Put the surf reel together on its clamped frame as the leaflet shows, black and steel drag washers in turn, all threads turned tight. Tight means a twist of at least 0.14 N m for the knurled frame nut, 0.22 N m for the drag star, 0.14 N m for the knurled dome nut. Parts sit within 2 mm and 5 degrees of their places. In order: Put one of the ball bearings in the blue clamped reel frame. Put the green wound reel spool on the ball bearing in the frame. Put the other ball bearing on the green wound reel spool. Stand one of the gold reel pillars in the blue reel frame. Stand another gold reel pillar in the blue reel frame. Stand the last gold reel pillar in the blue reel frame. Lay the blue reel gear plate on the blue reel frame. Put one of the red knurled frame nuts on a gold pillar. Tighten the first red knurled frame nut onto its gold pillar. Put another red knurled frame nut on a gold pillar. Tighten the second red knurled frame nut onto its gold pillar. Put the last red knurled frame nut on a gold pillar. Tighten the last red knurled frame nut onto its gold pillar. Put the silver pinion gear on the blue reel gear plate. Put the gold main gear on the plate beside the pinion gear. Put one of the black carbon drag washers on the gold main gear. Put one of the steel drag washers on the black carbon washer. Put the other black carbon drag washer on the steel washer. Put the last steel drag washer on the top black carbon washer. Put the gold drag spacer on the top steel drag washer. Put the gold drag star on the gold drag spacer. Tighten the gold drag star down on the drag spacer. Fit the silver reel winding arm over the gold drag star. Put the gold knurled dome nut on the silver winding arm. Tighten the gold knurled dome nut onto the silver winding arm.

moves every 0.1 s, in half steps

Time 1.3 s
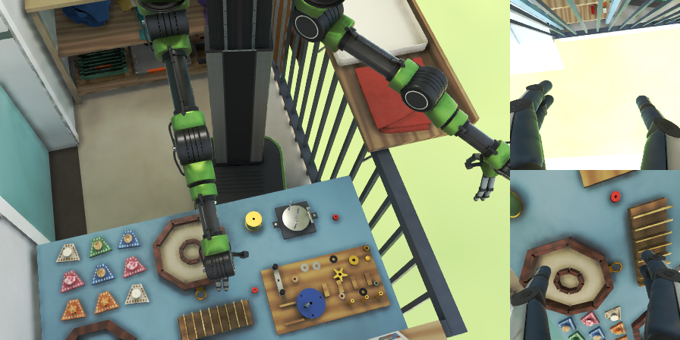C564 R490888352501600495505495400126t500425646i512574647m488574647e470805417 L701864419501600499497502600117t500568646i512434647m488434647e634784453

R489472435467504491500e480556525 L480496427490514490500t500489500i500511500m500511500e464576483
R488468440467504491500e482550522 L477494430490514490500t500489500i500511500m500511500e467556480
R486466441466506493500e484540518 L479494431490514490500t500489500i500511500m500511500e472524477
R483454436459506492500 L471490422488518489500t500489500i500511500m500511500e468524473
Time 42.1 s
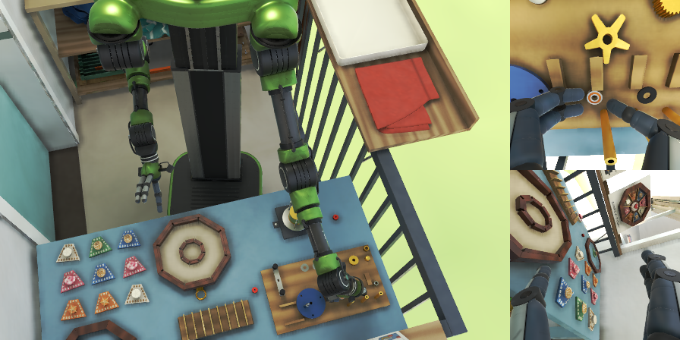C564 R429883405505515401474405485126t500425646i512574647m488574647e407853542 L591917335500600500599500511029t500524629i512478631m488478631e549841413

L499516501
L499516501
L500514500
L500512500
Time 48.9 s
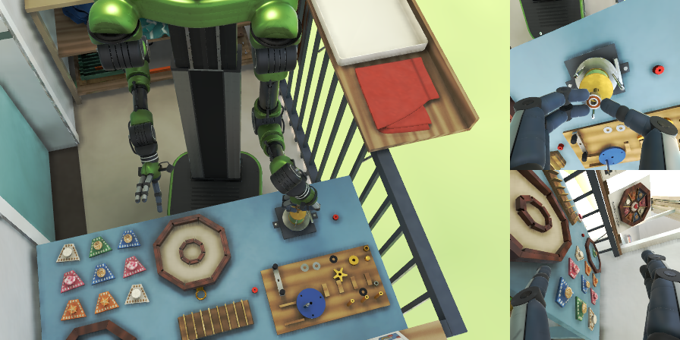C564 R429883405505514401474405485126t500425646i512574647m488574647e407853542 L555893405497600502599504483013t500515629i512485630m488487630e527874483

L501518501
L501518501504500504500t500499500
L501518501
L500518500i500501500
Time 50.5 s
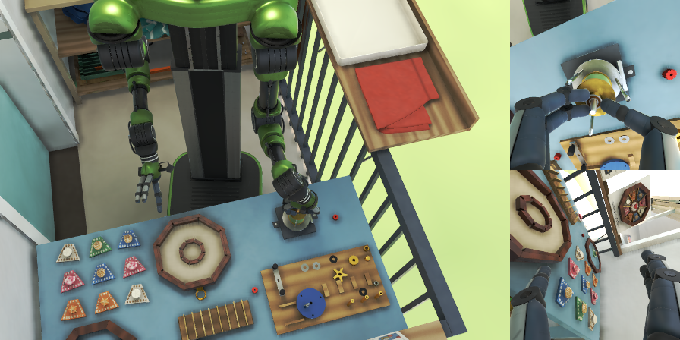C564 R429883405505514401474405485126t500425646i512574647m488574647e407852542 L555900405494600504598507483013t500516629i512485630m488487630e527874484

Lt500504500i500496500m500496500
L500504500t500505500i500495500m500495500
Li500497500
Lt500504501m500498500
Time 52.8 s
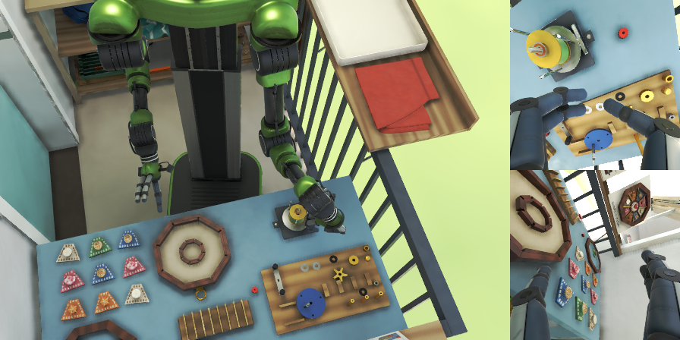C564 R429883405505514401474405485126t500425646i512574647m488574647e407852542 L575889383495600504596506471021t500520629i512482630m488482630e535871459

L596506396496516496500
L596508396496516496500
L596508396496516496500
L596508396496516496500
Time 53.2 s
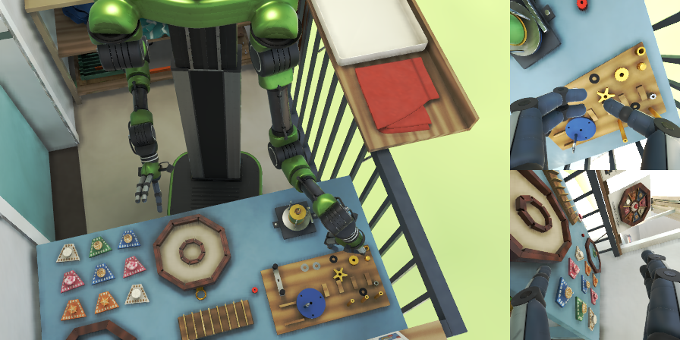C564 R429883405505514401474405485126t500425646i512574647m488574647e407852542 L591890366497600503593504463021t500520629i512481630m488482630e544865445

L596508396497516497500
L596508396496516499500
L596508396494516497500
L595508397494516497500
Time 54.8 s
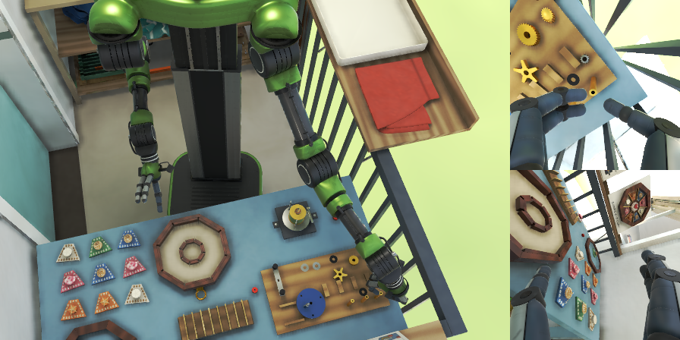C564 R429883405505515401474405485126t500425646i512574647m488574647e407853542 L621899333499600500584500447021t500520629i512481630m488482630e564839418

hold
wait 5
L500516503501502499500t500499500i500501500m500501500
L502534504t500495498i500504499m500504499
L502544504t500498499i500502499m500501499
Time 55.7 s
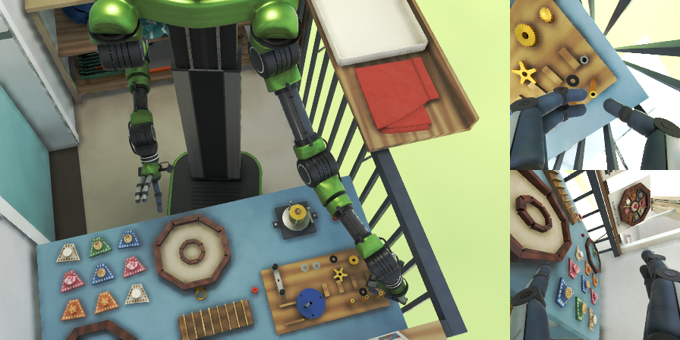C564 R429883405505514401474405485126t500425646i512574647m488574647e407853542 L621901333500600500584500446019t500519629i512482630m488482630e564839417

L500540503t500494497i500505498m500504498
L500528503t500501502i500499501m500499501
Lt500502502i500499501
L499506501t500503502
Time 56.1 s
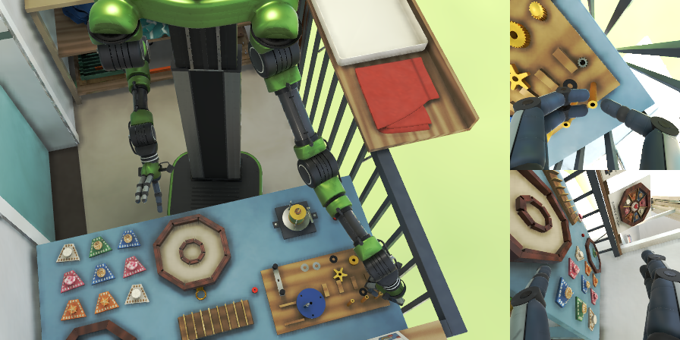C564 R429883405505515401474405485126t500425646i512574647m488574647e407853542 L621906334500600500584500446016t500517629i512484630m488484630e564838417

hold
hold
Lt500495500i500505500m500505500
hold
Lt500495500m500505500
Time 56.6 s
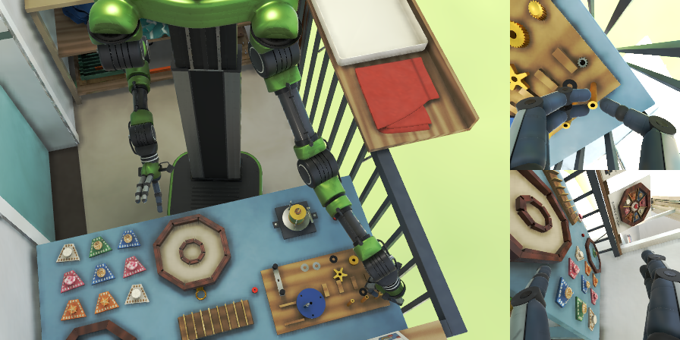C564 R429883405505515401474405485126t500425646i512574647m488574647e407853542 L621906334500600500584500446010t500514629i512487630m488487631e564839417

Lt500495500i500505500m500505500
Lt500495500i500505500m500505500
Lt500495500i500505500m500505500
Lt500497500i500505500m500505500
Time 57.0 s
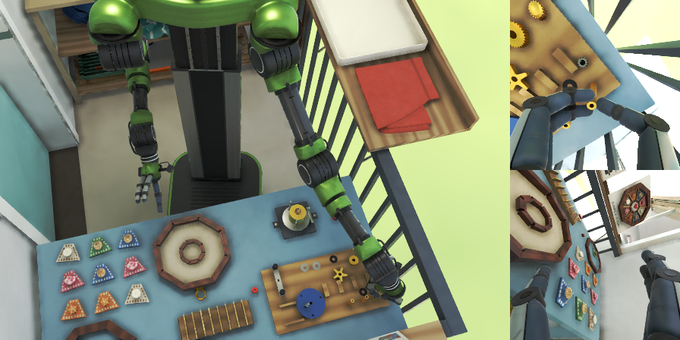C564 R429883405505515401474405485126t500425646i512574647m488574647e407853542 L621906334500600500584500446001t500509630i512491631m488491631e564839417

Lt500499499i500500499m500501499
Lt500498498i500501499m500501499
hold
Lt500497499i500502499m500502499
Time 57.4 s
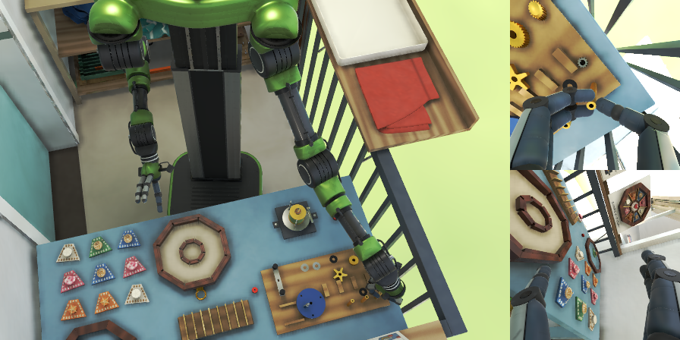C564 R429883405505515401474405485126t500425646i512574647m488574647e407853542 L621906334500600500584500446000t500509629i512491631m488492631e564839417

hold
hold
hold
L500482500
L497462503
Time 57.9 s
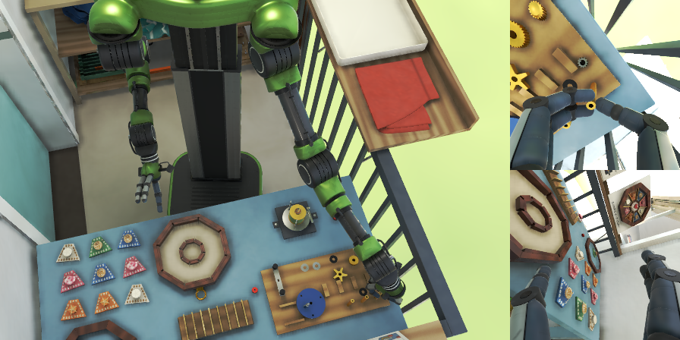C564 R429883405505515401474405485126t500425646i512574647m488574647e407853542 L621906334500600500584500446000t500509630i512491631m488492631e564839417

L481442518
L460436537
L434440559
L417448575
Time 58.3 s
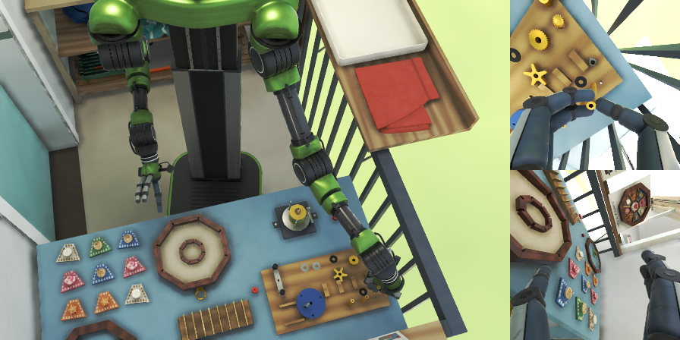C564 R429883405505515401474405485126t500425646i512574647m488574647e407853542 L617896337500600500584500446000t500509630i512491631m488492631e560846423

L404456586
L399460592
L398464593501502501500
L398466593
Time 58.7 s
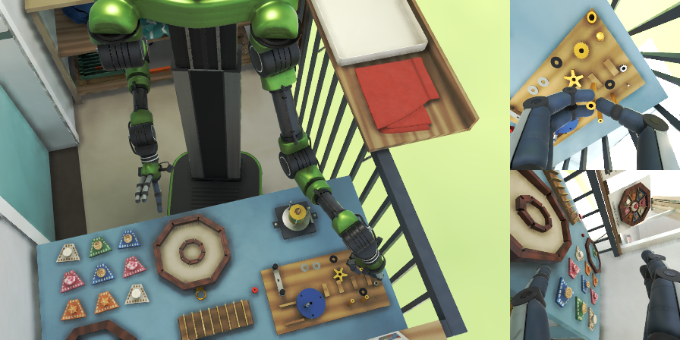C564 R429883405505514401474405485126t500425646i512574647m488574647e407853542 L602889351501600499584499446000t500509630i512491631m488492631e550859435

L398466593
L398466593
L398466593
L398466593
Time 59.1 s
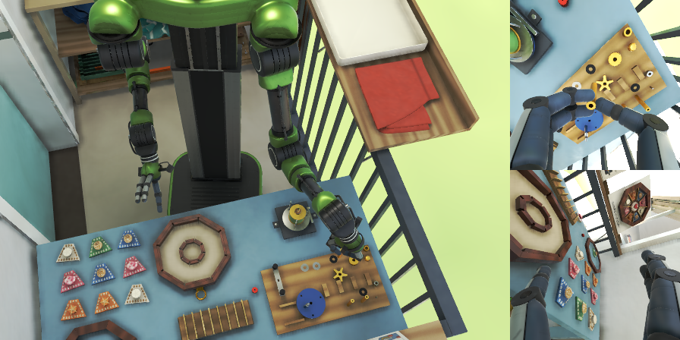C564 R429883405505514401474405485126t500425646i512574647m488574647e407853542 L586884365501600499584499445000t500509630i512491631m488492631e542866447

L398468593
L399468592
L399470592
L399470592503502500500
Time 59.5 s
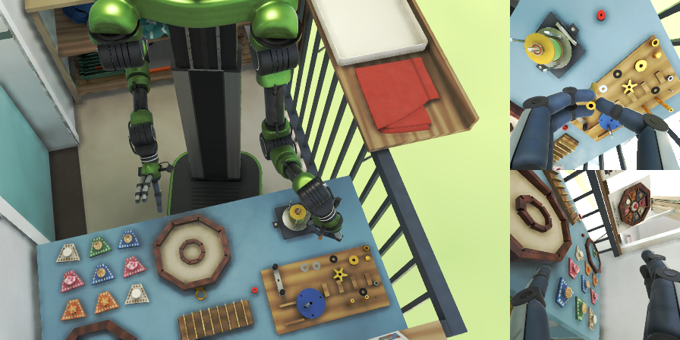C564 R429883405505514401474405485126t500425646i512574647m488574647e407853542 L570878379501600499583499445000t500509630i512491631m488492631e534871458

L402476589
L410484580
L434504559
L462522535
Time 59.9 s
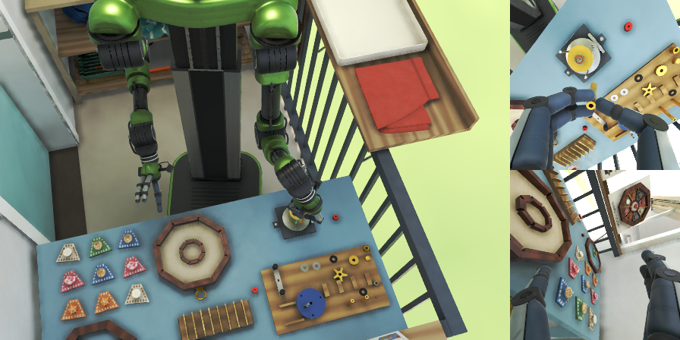C564 R429883405505514401474405485126t500425646i512574647m488574647e407853542 L555875392501600500583499444000t500509630i512491631m488492631e530873469

L482526516
L492522506
hold
hold
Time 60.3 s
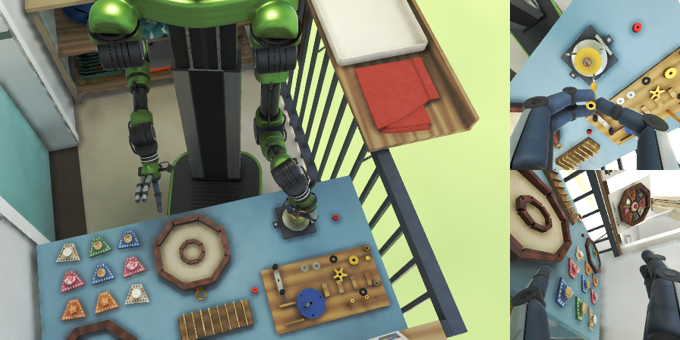C564 R429883405505514401474405485126t500425646i512574647m488574647e407853542 L553878394501600501583500444000t500509630i512491631m488492631e529874473

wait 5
L501502499
hold
hold
hold
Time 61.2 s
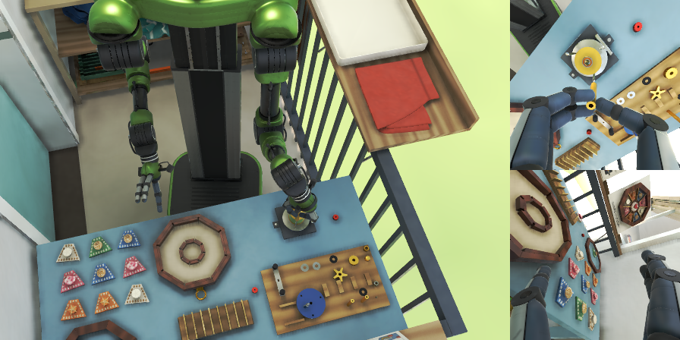C564 R429883405505514401474405485126t500425646i512574647m488574647e407853542 L553879394501600501583500444000t500509630i512491631m488492631e529874473

hold
L501504501500500503500
L503508503502500504500
L506512503502500507500
L506516503502500507500
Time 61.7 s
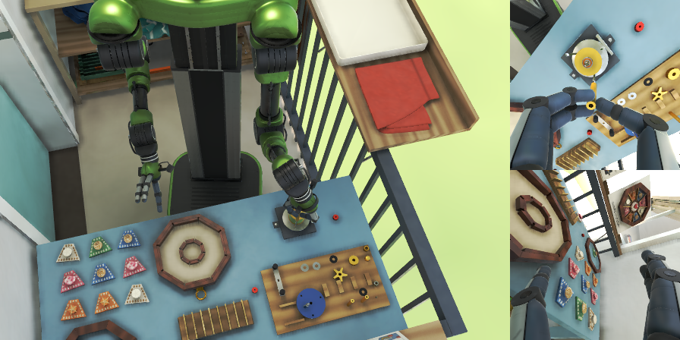C564 R429883405505514401474405485126t500425646i512574647m488574647e407853542 L554880394498600501583502444000t500509630i512491631m488492631e529874473

L504518501
L501518501
L500518500
L500516500
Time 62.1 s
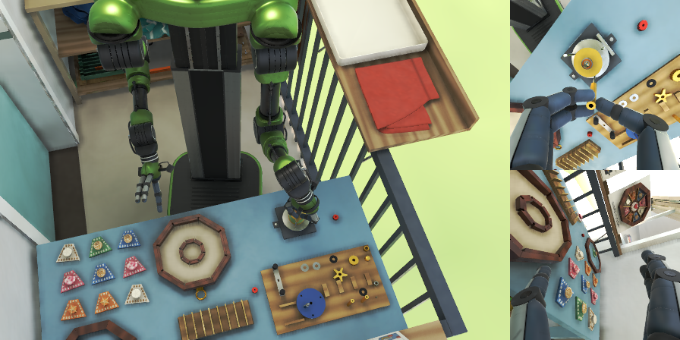C564 R429883405505514401474405485126t500425646i512574647m488574647e407853542 L554882394496600502583504444000t500509630i512491631m488492631e529874474

hold
hold
hold
hold
L500516503
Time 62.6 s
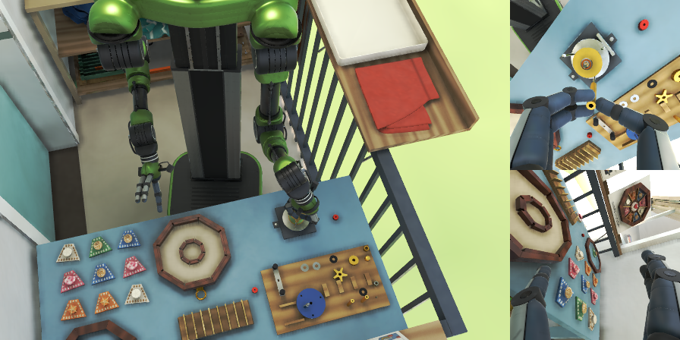C564 R429883405505514401474405485126t500425646i512574647m488574647e407853542 L554883394496600502583504444000t500509630i512491631m488492631e529874474

L500532503
L499550501503500500500
L500564500
L500570500
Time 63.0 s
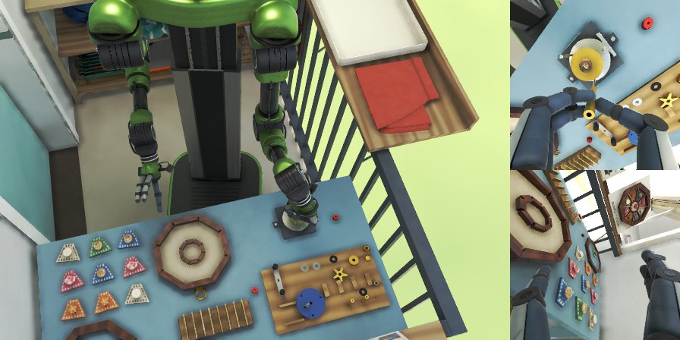C564 R429883405505514401474405485126t500425646i512574647m488574647e407852542 L554889394497600502583504444000t500508629i512492630m488493630e528874477

L500572500
L499562501
L499548501
L499530501
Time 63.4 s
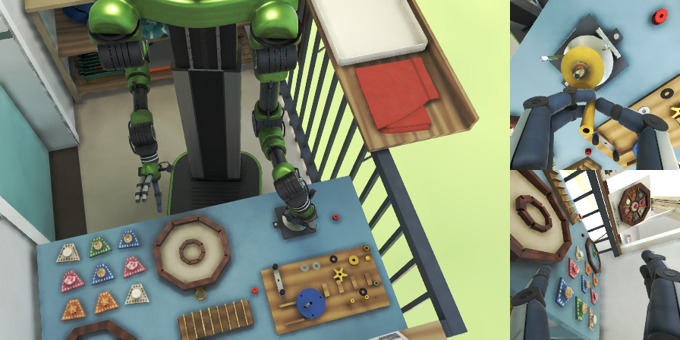C564 R429883405505514401474405485126t500425646i512574647m488574647e407853542 L554898394496600503583505444000t500508629i512492630m488493630e528874481

hold
hold
hold
hold
hold
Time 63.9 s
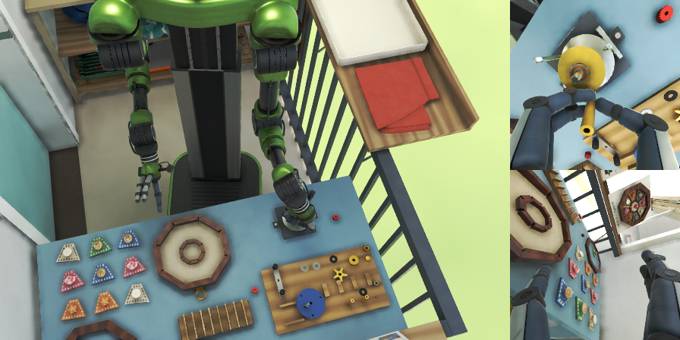C564 R429883405505514401474405485126t500425646i512574647m488574647e407853542 L554900394497600503583504444000t500508630i512492630m488493630e527874482

Lt500501499i500499500m500499500
Lt500505500i500495500m500494500
Lt500508500i500493500m500492500
Lt500508500i500493500m500492500
Lt500505500i500495500m500494500
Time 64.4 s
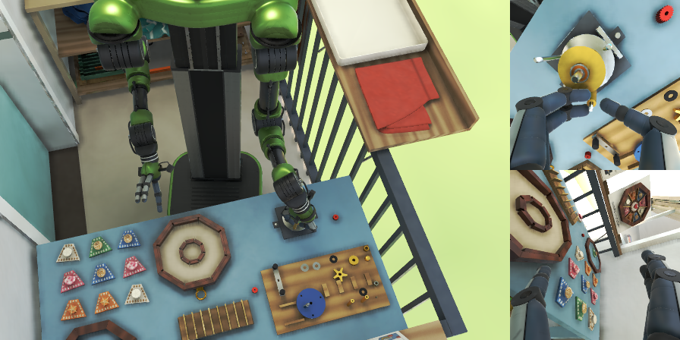C564 R429883405505514401474405485126t500425646i512574647m488574647e407853542 L554900394497600503583504444014t500516629i512485630m488485630e527874482

Lm500497500
Li500499500m500499500
hold
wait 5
L501484501500498500500
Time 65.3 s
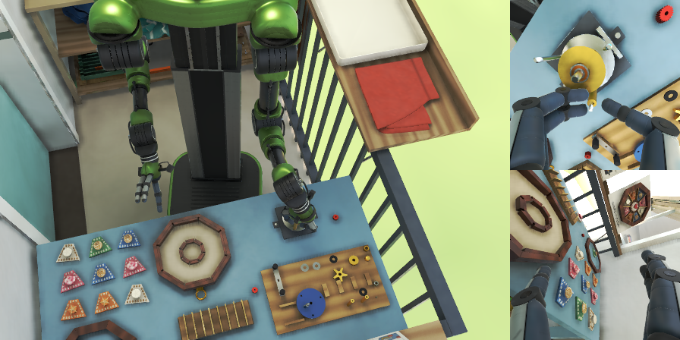C564 R429883405505514401474405485126t500425646i512574647m488574647e407853542 L554900394497600503583504444017t500517629i512484630m488483630e527874482

L503466500501492501500
L510458493506472505500
L516462485510452510500
L526472478512434514500
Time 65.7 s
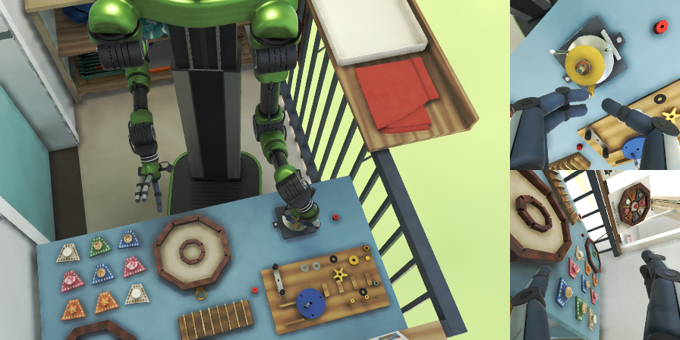C564 R429883405505514401474405485126t500425646i512574647m488574647e407853542 L555894393493600505591509459017t500517629i512484630m488483630e528874476

L533478473511424515500
L537482472501420514500
L540482469489420512500
L541484470476422511500
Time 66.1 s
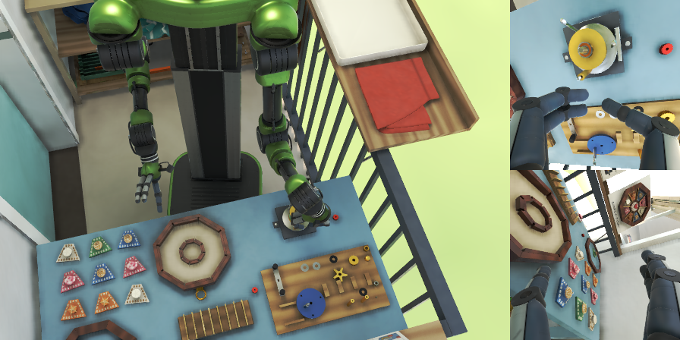C564 R429883405505514401474405485126t500425646i512574647m488574647e407852542 L561891388484599499599516500017t500517629i512484630m488483630e532872464

L543484471466426510500
L541486473461428513500
L541486473458428516500
L539488476457428520500
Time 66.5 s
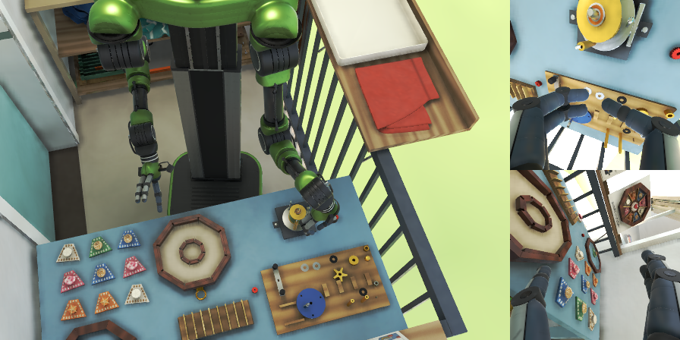C564 R429883405505514401474405485126t500425646i512574647m488574647e407853542 L567888383482594472590527534017t500517629i512484630m488483630e534872463

L536490476457430526500
L533490479459430530500
L532490478462432533500
L530490479465432535500
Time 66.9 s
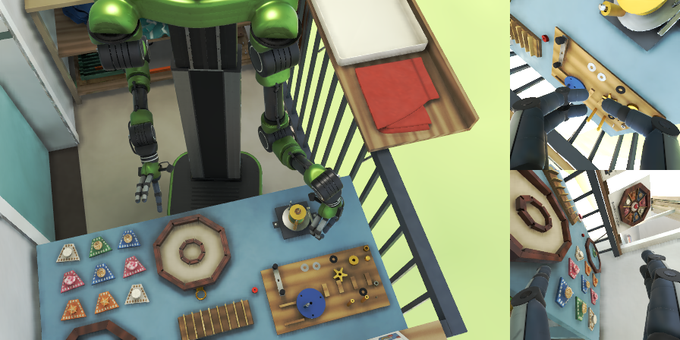C564 R429883405505514401474405485126t500425646i512574647m488574647e407853542 L573886379484582445567550555017t500517629i512484630m488483630e535873467

L530492479466432540500
L529492480469430542500
L527492479472430542500
L527492479476430543500
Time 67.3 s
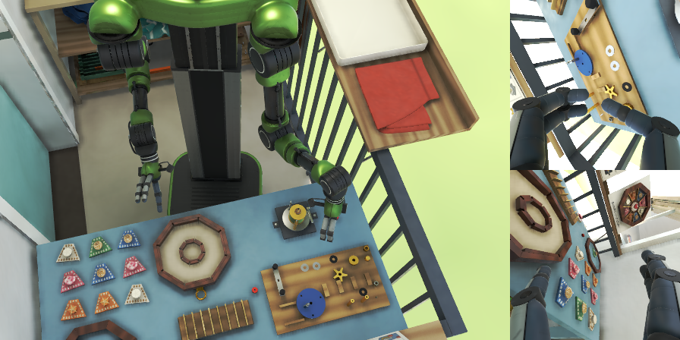C564 R429883405505514401474405485126t500425646i512574647m488574647e407853542 L577884375492568428530571564017t500517629i512484630m488483630e535873469

L527492476479430543500
L530490476482428543500
L530490473485428543500
L531488472489426541500
